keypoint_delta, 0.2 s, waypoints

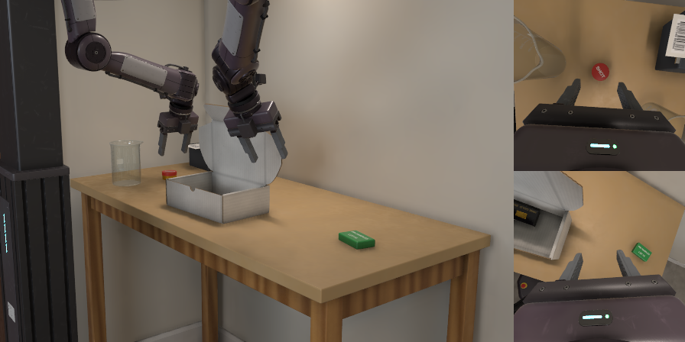R 26 270 1439, 37 87 34, 88 -21 -42, 64. L -251 354 1952, -22 94 28, 79 0 62, 70. Base. Camera 450, 0 21 98, 100 0 0

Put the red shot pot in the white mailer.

R500500500500500500500500500 L503517510493502498501501489 B500500500
